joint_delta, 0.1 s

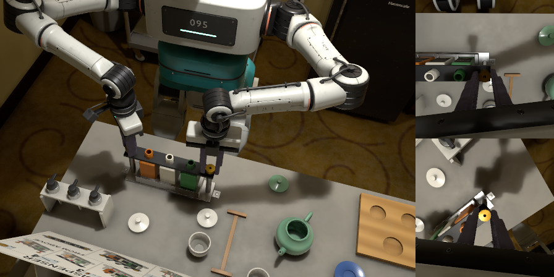R joints 109 34 -106 107 -76 80 -60, 423 -124 134, 0 0 -100, -76 -64 0, 26. L joints 102 31 -98 103 100 -86 76, 437 106 135, 0 0 -100, -9 100 0, 26. Torso joints 328. Base. Camera 1049 179 1110, -58 -8 -81, -21 98 5

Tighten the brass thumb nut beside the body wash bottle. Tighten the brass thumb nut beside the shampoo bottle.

R515497481501509486797474 L484502520499490486202474 B500500500
